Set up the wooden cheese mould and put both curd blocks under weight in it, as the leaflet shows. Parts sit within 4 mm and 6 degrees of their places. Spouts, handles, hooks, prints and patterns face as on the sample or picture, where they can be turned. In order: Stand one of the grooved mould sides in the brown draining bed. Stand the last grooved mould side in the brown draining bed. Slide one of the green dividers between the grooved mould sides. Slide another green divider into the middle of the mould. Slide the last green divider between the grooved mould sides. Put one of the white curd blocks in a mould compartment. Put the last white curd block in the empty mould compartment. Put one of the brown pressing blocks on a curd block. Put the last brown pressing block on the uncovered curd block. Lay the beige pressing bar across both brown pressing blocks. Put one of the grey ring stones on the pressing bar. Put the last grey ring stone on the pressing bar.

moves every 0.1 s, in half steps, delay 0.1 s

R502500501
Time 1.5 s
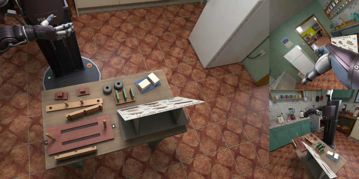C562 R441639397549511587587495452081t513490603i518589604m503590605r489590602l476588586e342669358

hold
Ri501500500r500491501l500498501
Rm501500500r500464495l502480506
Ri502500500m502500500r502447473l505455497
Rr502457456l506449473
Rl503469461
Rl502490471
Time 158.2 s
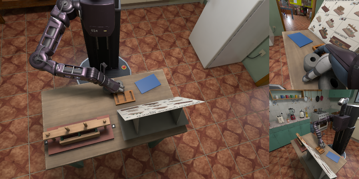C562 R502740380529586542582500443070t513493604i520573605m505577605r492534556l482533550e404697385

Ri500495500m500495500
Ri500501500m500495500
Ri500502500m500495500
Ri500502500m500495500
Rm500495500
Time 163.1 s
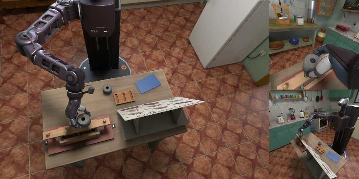C562 R466695309542586471443500418049t514503605i520565605m506565605r491535547l482535543e405658381

hold
R500496502504500501500
R498498500506500499500
R498504500
R500510502
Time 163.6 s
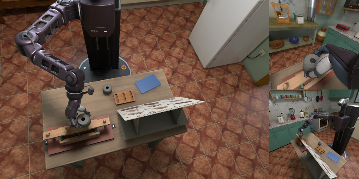C562 R466695309542587473443502418049t513503605i520565605m505565605r491536547l482535543e406658380

R502514502
R502512502
R502514502
R501514504
R501516504
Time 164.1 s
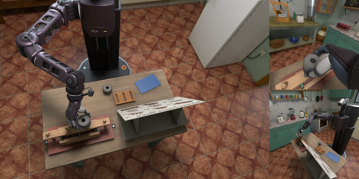C562 R466698308542587473443502418049t514504605i520565605m505565605r491536547l482535543e406660380

R502518502
R502528502
R502538502
R501538504
R502530502
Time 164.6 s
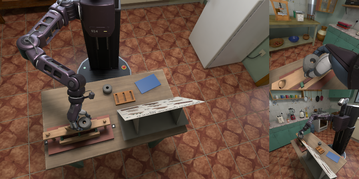C562 R465705308542587473443502418049t513504605i520565605m505565605r491536547l482535543e405663380

R502518502
R502510502
hold
hold
R502500502t500519499i499491498m500489497
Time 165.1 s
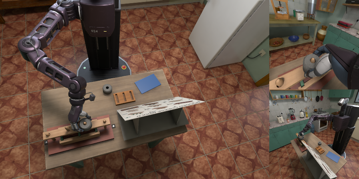C562 R466710308542587473443502418049t513504605i520565605m505565605r491536547l482535543e406666380

R502502502t500507500i500497499m500496499
R502500502t500499500i500501500m500501500
R502498502502500500500t500497500i500503500m500503500
Rt500496500i500505500m500505500
R502494502t500490498i500523499m500525499r500500501l500499503
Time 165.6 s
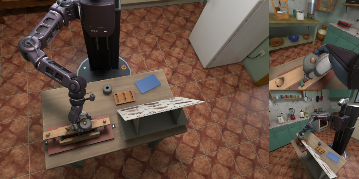C562 R466710308542587474443503418055t513500605i520567605m505568605r491536547l482535543e406666380

R502480502t500490498i500519500m500522500r500498505
R501462504m500514500r500499504l501498505
R504436513498494500500i500504500l500500503
R510422530498486498500t500500501r500499503l500500503
R519440563498474498500
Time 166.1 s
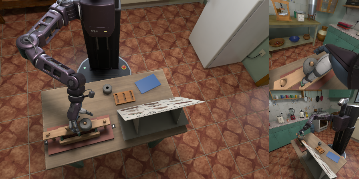C562 R466704309542587474444503417081t513490603i520588605m506589605r492535552l482533547e405663380

R529474591497466495500t500501500r500499503
R534508604497460495500
R532524602497458493500l501500501
R531534595499458494500e459518520
R530536589499458494500
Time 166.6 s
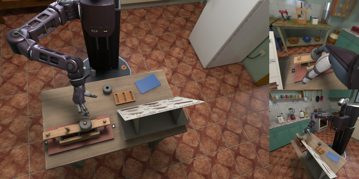C562 R473699331552584486472501404081t513490603i520587605m506589606r492533555l482534549e395661385

R530538587499456494500l500499501
R528540585499456494500
R529542583499456494500
R529546583501458494500
R529552583501458494500
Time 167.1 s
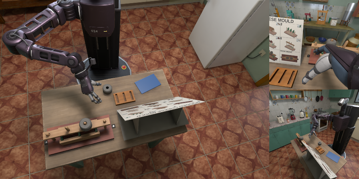C562 R479708352558582505507501400081t513490603i520587605m506589606r492533555l482533550e387667389

R531558583501458492500
R527568577501460494500e495542505
R523574568501466494500e504540503
R518568547501474496500e506536501
R510552526500484498500e506530501
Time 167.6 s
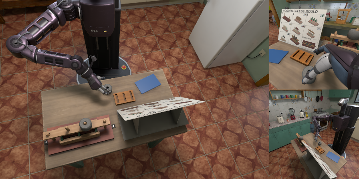C562 R486724371557578523538500407081t513490603i520587605m506589606r492533555l482533550e385677390

R505530509500492498500e502520502
hold
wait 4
R500500500
hold
hold
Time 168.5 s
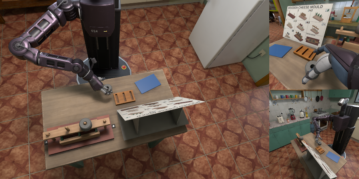C562 R486729372557578527543500410081t513490603i520587605m506589606r492533555l482533550e386681391

R502500500
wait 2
R502512500t500506501i500496500m500496499
R502524502i500496500
R502538502i500497500m500495500
R502544502i500501499m500494501
R502542500i500503498m500494500
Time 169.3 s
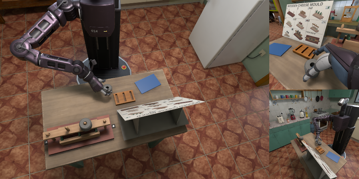C562 R486733372557578527543500410075t513495604i520580607m505585605r492533555l482533550e386684391

R502530500500500502500t500500499i500503498m500495500
R502516502t500502499i500508498m500495500
Rt500505500m500495500
Rt500506500m500495500
R500500500t500506500m500495500
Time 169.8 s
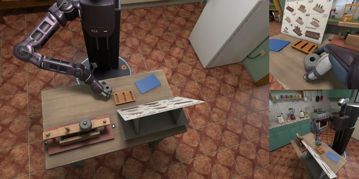C562 R486740372557578527543500410069t513498604i520583606m505577605r492533555l482533550e387689392

Rt500505500m500495500
Rt500505500m500495500
Rt500505500m500500499
Rt500501500m500501500
Rt500511500i500495502m500494500l500500499
Rt501522497i500489502m500488498r500500498l501500498
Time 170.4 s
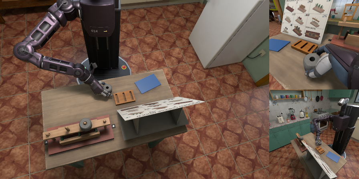C562 R486740372557578527543500410060t513507604i520587605m505572605r492533555l482533550e387689392

Rt502531494i499485503m499484496
Rt502528494i499489502m499483496r500500497l501500498
Rt501527493i500490500m499478494l501500498
Rt501528493i500491500m500478495r500500498
Ri500493500r500500498l500500498
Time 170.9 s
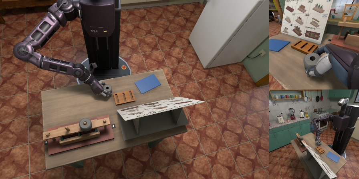C562 R486740372557578527543500410049t514511605i519573608m504572605r492533552l483533547e387689392

R502492500t501529493i500496500r500500498l500500498
R500478498
R492460485500504500500r500500498l500500498
R479446465500510500500
R466434443500516500500
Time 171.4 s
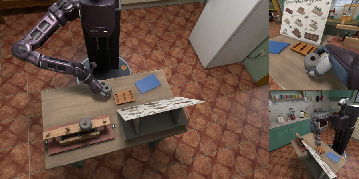C562 R485735370557578526541500409049t514512605i519573607m505572605r492533549l482533545e386686391

R456428427500520500500
R451424418500524500500t500528493r500501499l500501499e479430509
R449426416500526500500
R450426414500528500500
R448428414500530500500
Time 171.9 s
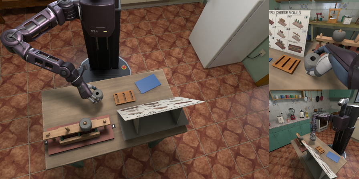C562 R474718351561578515524501403049t513512605i519573607m505572605r492534548l482534543e381672393

R448426414500532500500r500501499l500501500
R448428414500532500500
R448430412500532502500
R448434412500530502500
R448436410498530502500r499501500e515468492
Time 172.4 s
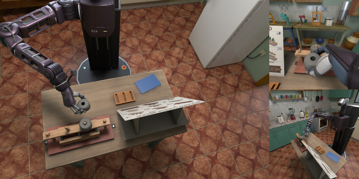C562 R461702329563578500498501400049t513512605i519573607m505572605r492535547l482535543e380662395

R446440409498528500500e520472489
R448454412498524500500
R453474421500518500500
R464496438500514502500
R479514465500510502500
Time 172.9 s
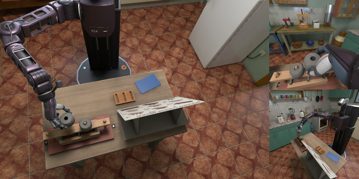C562 R448692308562578488479501402049t513512605i519573607m505572605r491535547l482535543e385657391

R492520487498506500500
R498512498
R500502500498502500500
hold
hold
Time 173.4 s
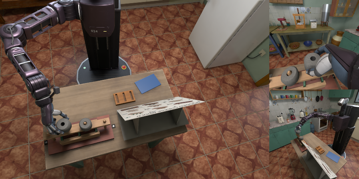C562 R446695304561578485475501403049t513512605i519573607m505572605r491535547l482535543e387659390

hold
hold
R501496504
R501496506
hold
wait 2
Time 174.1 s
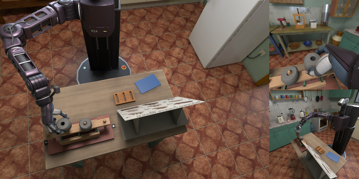C562 R446695304561578485475501403049t513512605i519573607m505572605r491535547l482535543e387659390

R504504501502500502500
R504512501503500505500
R504516501
R502514502
R502512502
R502514502
